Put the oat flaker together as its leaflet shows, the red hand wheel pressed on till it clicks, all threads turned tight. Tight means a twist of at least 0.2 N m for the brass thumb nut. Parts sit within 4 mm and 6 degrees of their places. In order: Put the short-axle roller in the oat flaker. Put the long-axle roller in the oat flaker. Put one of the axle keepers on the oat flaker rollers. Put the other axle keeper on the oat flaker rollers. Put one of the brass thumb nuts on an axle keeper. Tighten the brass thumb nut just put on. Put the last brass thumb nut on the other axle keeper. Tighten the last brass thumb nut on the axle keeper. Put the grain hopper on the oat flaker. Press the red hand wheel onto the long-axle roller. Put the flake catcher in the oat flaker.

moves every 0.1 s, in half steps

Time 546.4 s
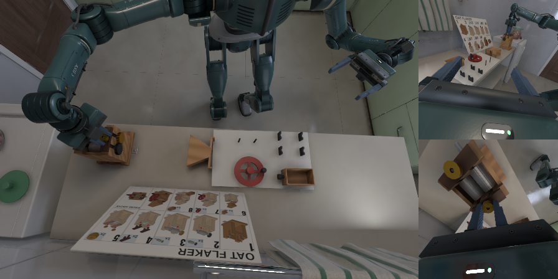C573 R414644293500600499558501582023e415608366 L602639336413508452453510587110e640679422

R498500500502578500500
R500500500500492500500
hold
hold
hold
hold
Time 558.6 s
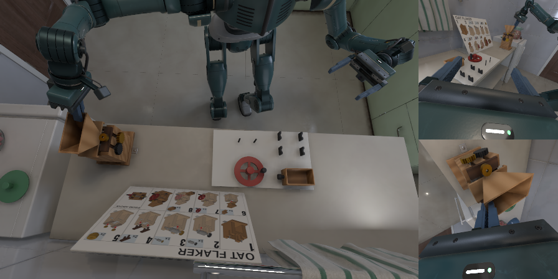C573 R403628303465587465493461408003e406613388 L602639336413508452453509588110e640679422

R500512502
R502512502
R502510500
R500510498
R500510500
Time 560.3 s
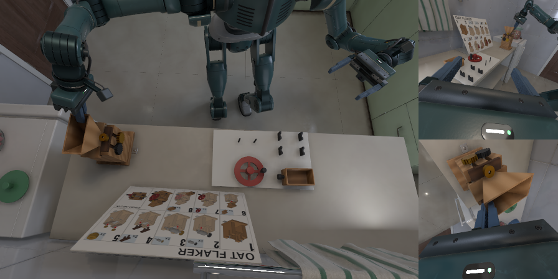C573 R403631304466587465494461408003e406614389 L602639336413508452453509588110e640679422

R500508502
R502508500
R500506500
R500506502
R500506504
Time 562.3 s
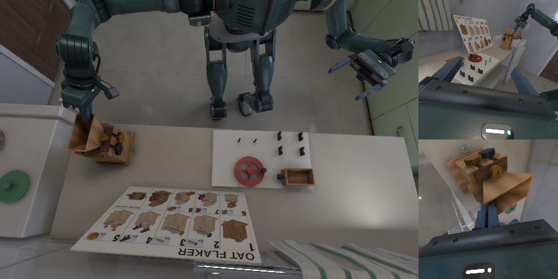C573 R403636306465584458495454412003e405617396 L602639336413507452453509588110e640679422

hold
hold
R500502500500500500516
R500502500502500500500
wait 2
R500496502
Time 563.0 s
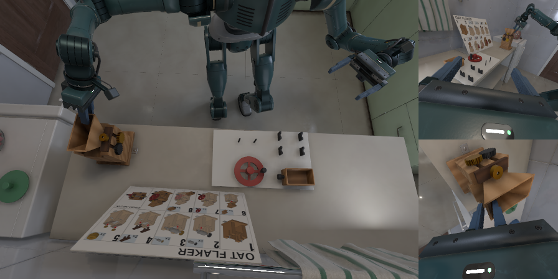C573 R403636306465584459495455411019e405617396 L602639336413507452453509588110e640679422

R501486508
R502470516
R511450527
R527438533
R558456522497504492500
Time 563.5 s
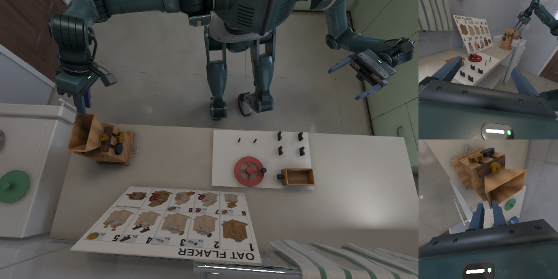C573 R406626311465584459494454411019e405617396 L602639336413508452453510588110e640679422

R584484506494510483500
R594510487492514477500
R597526477492518473500
R597530471493518469500
R597530471491518469500
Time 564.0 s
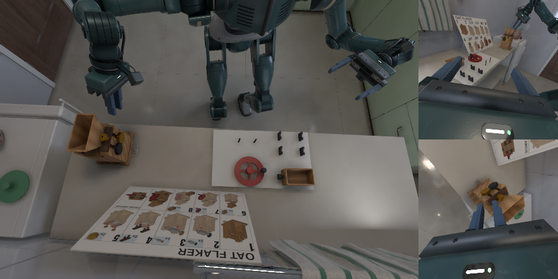C573 R431628308478587456472451417019e406613388 L602639336413508452453509588110e640679422

R595530471489518471500
R595530471489516471500
R595528471491516469500
R595528473491518469500e514488463
R595528471491518469500e516486459
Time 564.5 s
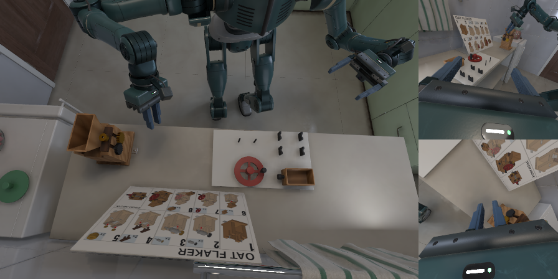C573 R458636300495587450446455428019e409610378 L602639336413508452453509588110e640679422

R595526471489518471504e518486458
R595528471489518471500e523494452
R593526471491518469503e525500450
R593528471491518469500e529498449
R595526471489518469504
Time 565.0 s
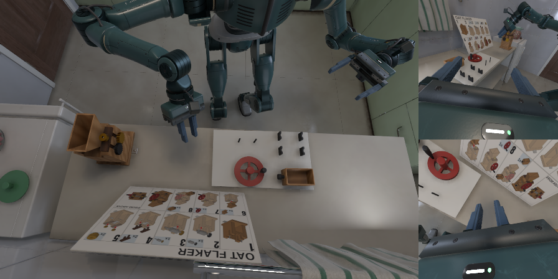C573 R484644292509581442425467443026e416608364 L602639336413508452453509587110e640679422

R595526471489518471500
R593526471491518471503
R593526469491518469500
R591524468489518469504
R591528470491516471500
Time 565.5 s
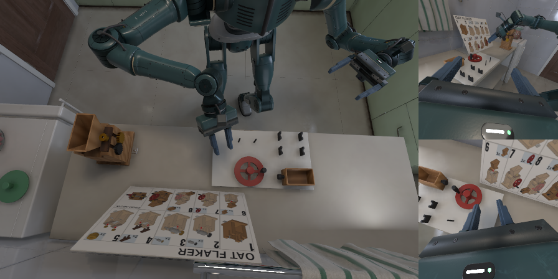C573 R510651283520570432410486459037e429612348 L602639336413508452453509587110e640679422

R589536470490516475500e561528448 Le500500500
R579548471492512479500
R565558474495508485500
R544556480
R525542486498502498500
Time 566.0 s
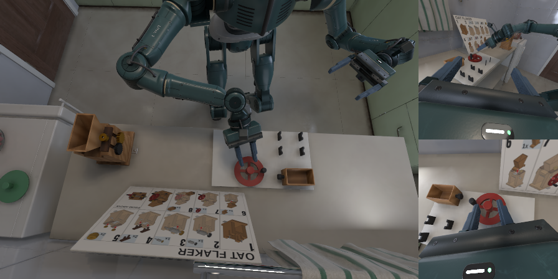C573 R529664276524563426405499468037e444622337 L602639336413508452453509587110e640679422

R511522493
R502508498
hold
hold
R501512494
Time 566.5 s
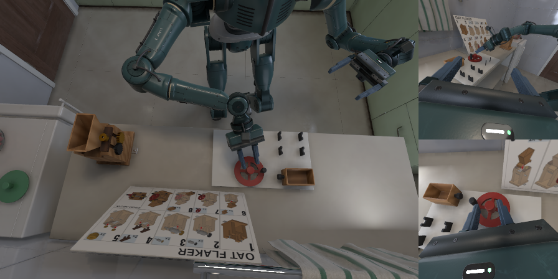C573 R531667275524562426405499469037e446624336 L602639336413508452453509588110e640679422

R503524488
R505534484
R506536482
R503536484e510514497
R503530488e510510497
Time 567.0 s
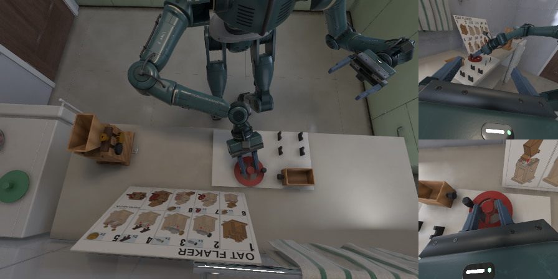C573 R532675271524562426405499469037e449628335 L602639336413508452453509588110e640679422

R503518494e506506499
hold
hold
R500500500500500500480
hold
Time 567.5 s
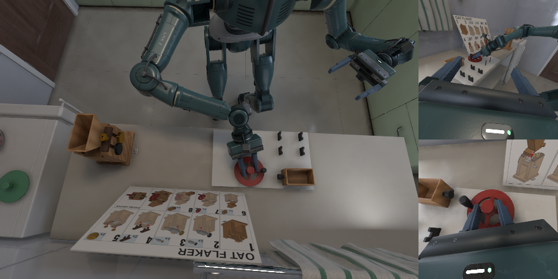C573 R532678270524562426405499468032e449629335 L602639336413508452453509588110e640679422

hold
hold
hold
hold
R498482498
R498460500
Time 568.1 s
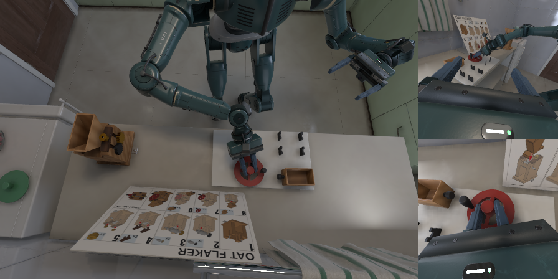C573 R532675270524562426405499469027e449628335 L602639336413508452453509588110e640679422

R490432501
R478414502e473454508
R460408498505502494500e460446516
R448414497509504489500
R440428494516504483500
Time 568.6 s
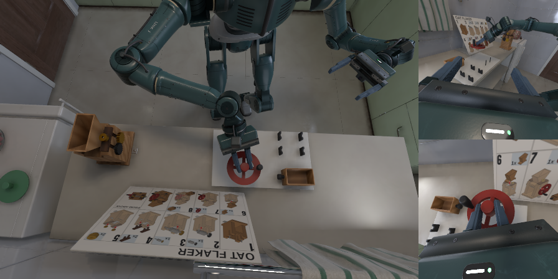C573 R522654270526565429405506471027e441617339 L602639336413507452453509588110e640679422

R436442494522506478500
R439454490525508474500
R443462491525508474500
R443466491525510474500
R445468491525508474500
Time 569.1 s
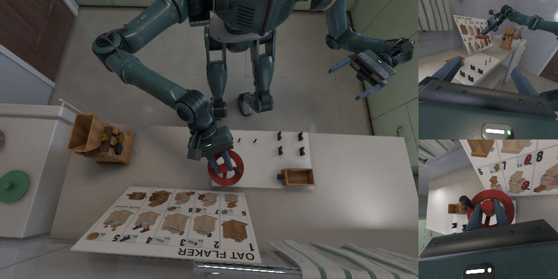C573 R506642268538572443408535483027e429613347 L602639336413507452453509588110e640679422

R447468491523508472500
R449468491521508472500
R449466489519506470500
R451466489517506467500
R451466489515508467500
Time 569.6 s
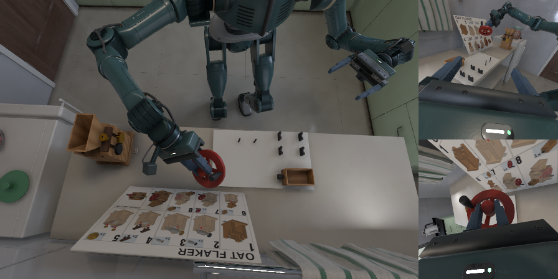C573 R492634265556569453421562497027e424614353 L602639336413508452453509588110e640679422

R451466489513508467500
R453466490513506467500e491502513
R453466488511506467500e491502507
R453466488511506465500e493506507
R455468488511506465500e495506506
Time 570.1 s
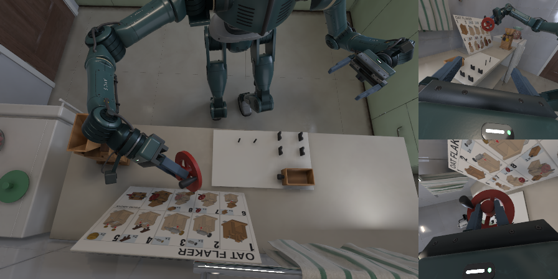C573 R478625262573553457445583510027e421616356 L602639336413508452453509588110e640679422

R455464488509508465500
R453466490509508465500
R453466488509506465500
R455466488509506467500
R457468488509506469500
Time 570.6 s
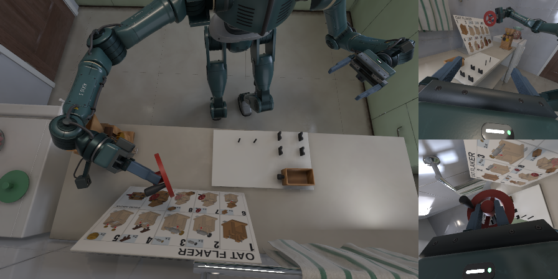C573 R466616258584531455476595521027e421618356 L602639336413508452453509588110e640679422

R461470488507506471500
R473478491504506476500
R482486494503504484500
R490492499
R498496500500500498500
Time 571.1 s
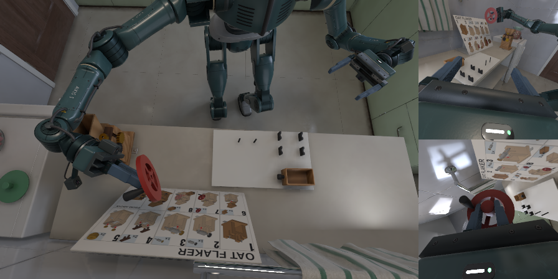C573 R460612257586520453491597525027e422619355 L602639336413508452453509588110e640679422

hold
R500498500
B500500499
B501496491
B503489478
B504482462
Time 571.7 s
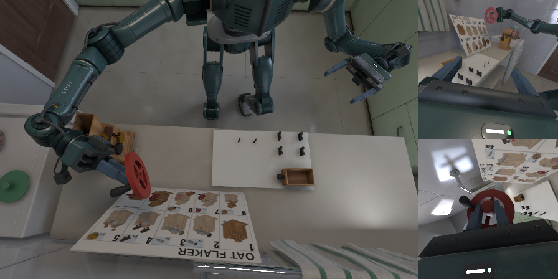C573 R450612259584520450492597525027e418619357 L595639332411507456456509590110e638679418

B505475448
B506470438
B507468433
B507468431
B506469433
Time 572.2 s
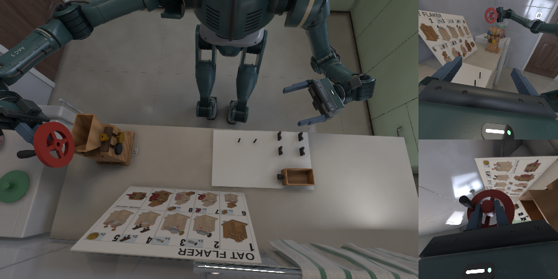C573 R396612280569520431498597526027e390619382 L554639316403508479480509597110e618679390

B505471440
B505476450
B504483463
B502491479
hold
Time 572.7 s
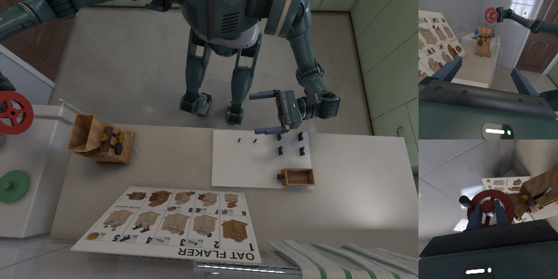C573 R366612299559520421502597526027e374619404 L529639311401508493494510599110e599679373

hold
hold
hold
hold
hold
R502510500
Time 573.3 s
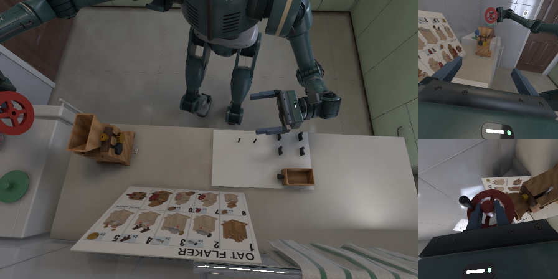C573 R367612299559520422502597526027e374619403 L530639311401508493494509599110e600679373

R502524500
R504548500
R506570503
R508588503500500500500
R508596501
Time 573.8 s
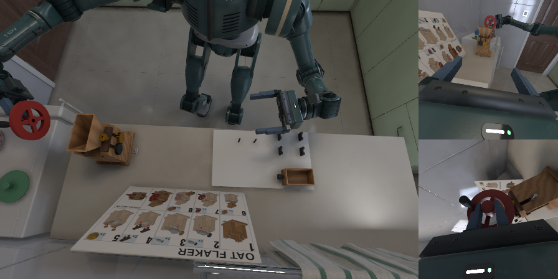C573 R369627299559520422502597526027e374625407 L529639311401508493494509599110e600679373

R510600501500502502500
R510600501
R512592501
R516580500
R522558500
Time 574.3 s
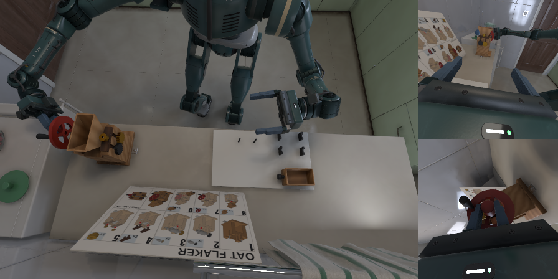C573 R372653299558521421501597526027e375634408 L529639311401508493494509599110e600679373

R524536500
R516516500
hold
hold
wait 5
R502498500
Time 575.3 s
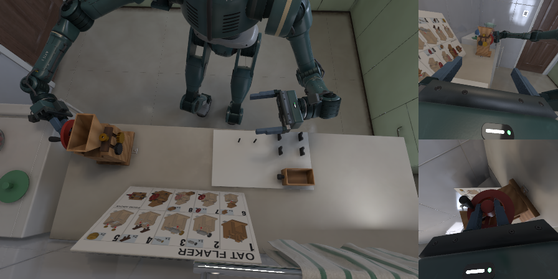C573 R375658299558521421501597526027e376636409 L529639311401508493494509599110e600679373

R504498498500500502500
R506498499
R510498501
R512500501
R512500499
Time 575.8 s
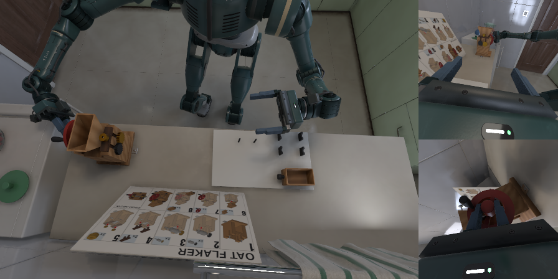C573 R377658299558521421500597526027e375636410 L529639311401508493494509599110e600679373

R512498499
R512498499
R512498499
R512498499
R512498499
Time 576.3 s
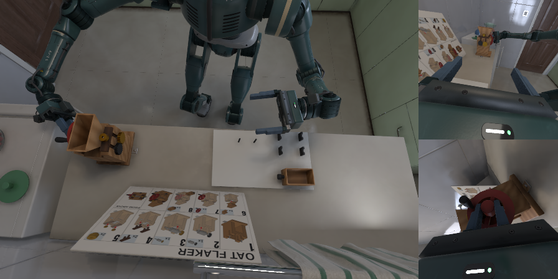C573 R381658298558522421500596526027e375636411 L529639311401508493494509599110e600679373

R512498499
R512498499
R512498501
R510498501
R514498499
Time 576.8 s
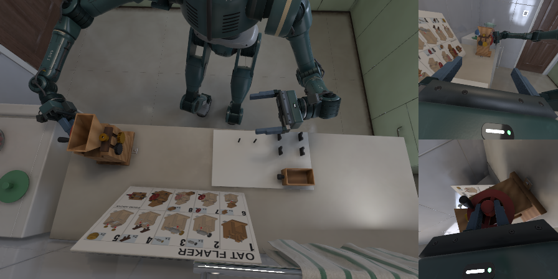C573 R383658298557521421500597526027e375636412 L529639311401508493494509599110e600679373

R518498498
R522498498
R526498498
R532498499
R536498497
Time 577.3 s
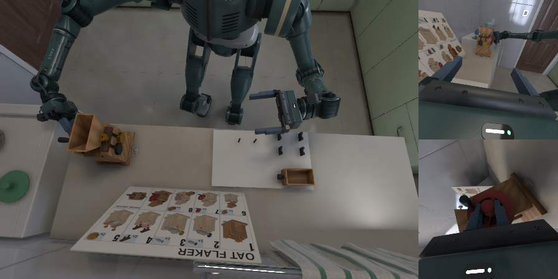C573 R383658298555522419500597526027e375636414 L529639311401508493494509599110e600679373

R542498498
R544498498
R551498497
R553498497
R553498497
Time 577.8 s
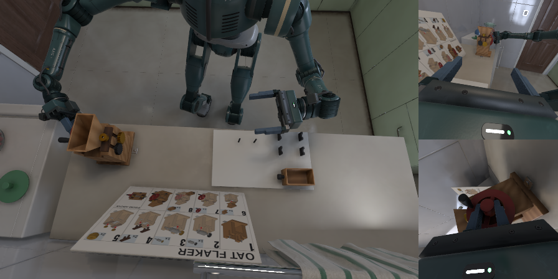C573 R384659298553522418500597526027e375635415 L529639311401508493494509599110e600679373

R504496500500500500500
hold
hold
hold
hold
hold
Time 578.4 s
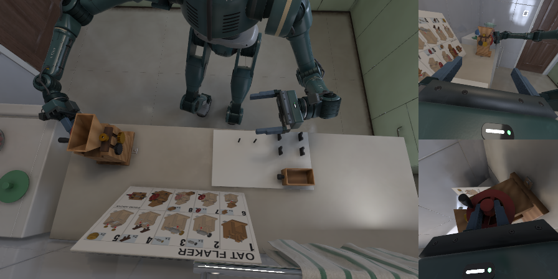C573 R384658298553522418500597526027e375635415 L530639311401508493494509599110e600679373

R504496498
R500496500
R494496499
R490496501
R486496501
R488496501498500500500
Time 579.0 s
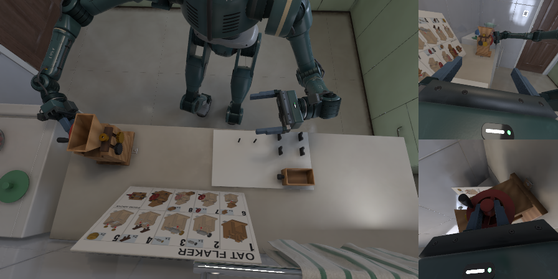C573 R383658298554522419500596526027e375636414 L530639311401508493494509599110e600679373

R500498500500500500500
R500498500500502500500
hold
hold
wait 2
R504498500
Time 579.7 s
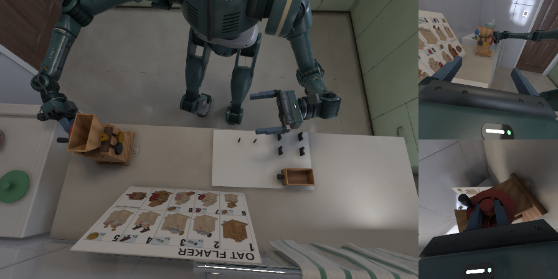C573 R383658298554522419500596526027e375636414 L529639311401508493494509599110e600679373

R508498501498502502511
R510498501
R506500501500500500500
R502504500
R498502502
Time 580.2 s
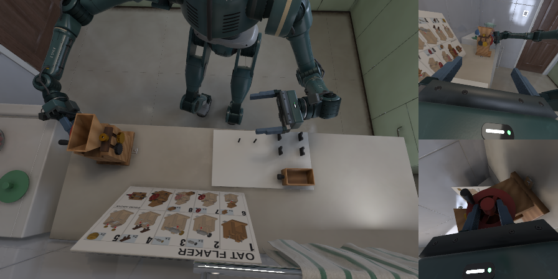C573 R384658298553522418500597526038e375635415 L530639311401508493494509599110e600679373

R487500511
R474496522
R461482530
R455462534
R472432519
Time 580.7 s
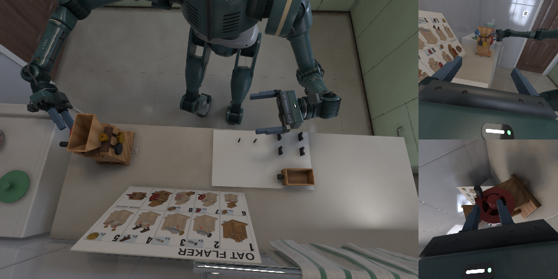C573 R375652305553522418500597526038e374632419 L529639311401508493494509599110e600679373

R496408500
R509396489
R507396487
R507400489500498500500
R507410491
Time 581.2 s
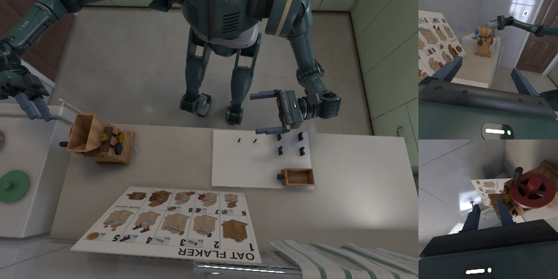C573 R377624302554522419500597526038e372625418 L530639311401507493494509599110e600679373

R505430492
R503450494
R502476496
hold
R500500500
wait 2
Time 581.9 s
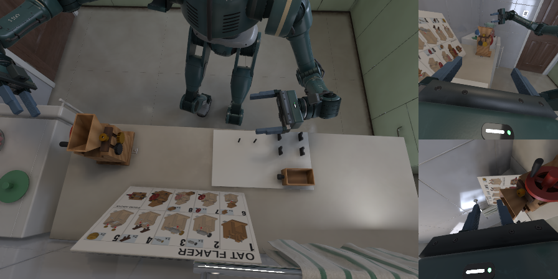C573 R377615301554522419500597526038e372622415 L530639311401507493494509599110e600679373

B500502501
B499506503
B499511505
B498516507
B498520509
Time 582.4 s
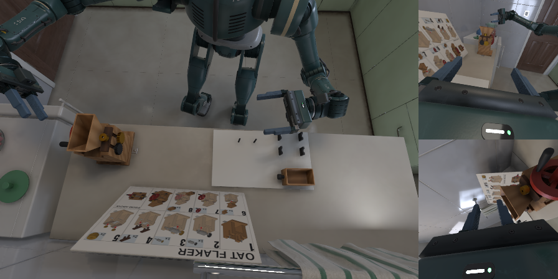C573 R385616298555522419500597526038e377622412 L537639311401508491492509599110e605679374

B497523511
B497526512
B497529513
B496532515
B496534516
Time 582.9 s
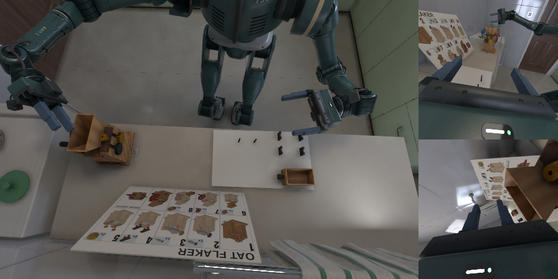C573 R407616290559522422498597526038e392622404 L558639310401508486487509599110e622679376

B496536517
B496537517
B495537517
B495537517
B495536517
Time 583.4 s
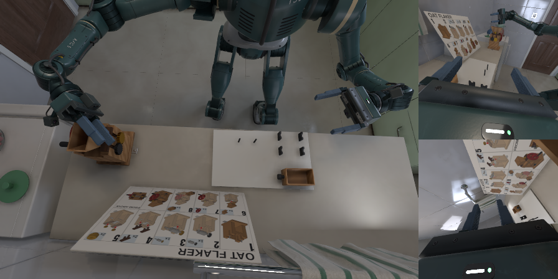C573 R436615281564522426497597525038e413622393 L585639311402508480480510598110e644679381

B496535516
B496534515
B496532515
B497529514
B497526512
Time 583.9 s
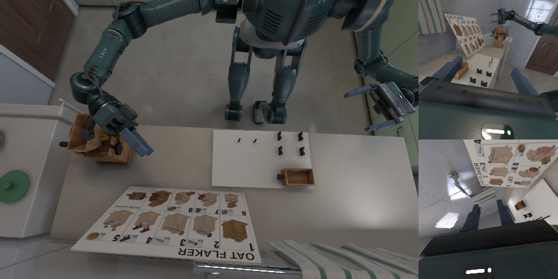C573 R461615274568522430495597525038e433622385 L609639312404507474475509596110e664679386

B497522510
B498518508
B499514507
B499510505
B499506503
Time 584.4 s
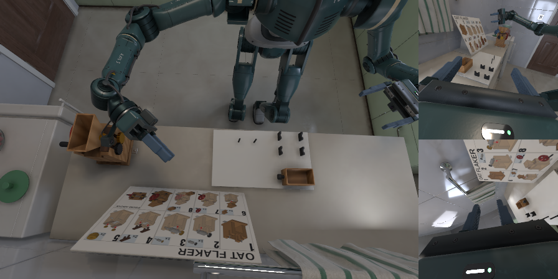C573 R473615271570522432494597525038e444622381 L620639314404507472472509596110e675679390

hold
hold
hold
hold
hold
R502502500
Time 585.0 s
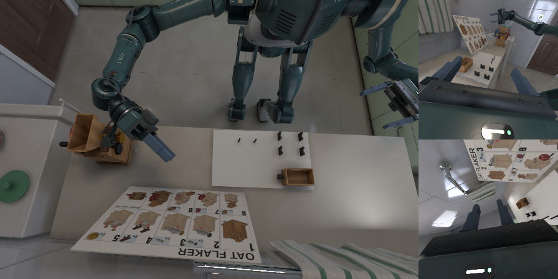C573 R474615271570522432494597525038e444622381 L620639314404508471472509596110e675679390

R504502500498498502500
R506502501496496504500
R510502499496494504500
R518506500493490507500
R528510499487486511500
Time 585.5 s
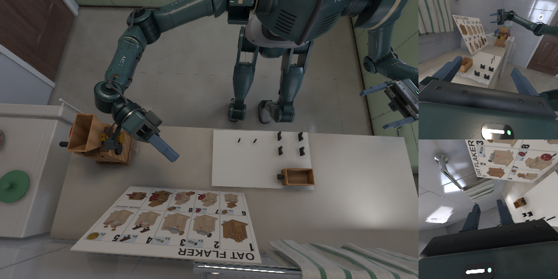C573 R477617271573522436488597520038e445623380 L620639314404508471472509596110e675679390

R536514499483480514500
R542516500480478516500
R542516500480478518500
R544518500480476518500
R544518500480476518500
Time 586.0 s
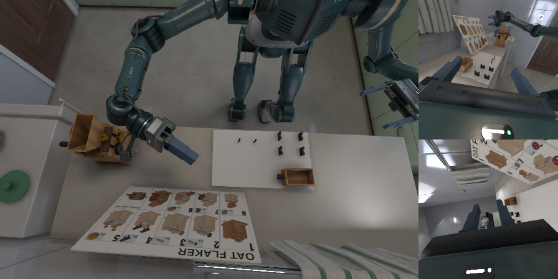C573 R489621271582524448470595497038e448626373 L620639314404508471472509596110e675679390

R542518500480476518500
R542518500480476518500
R542516500480476518500
R542516500480478518500
R540518500480478518500
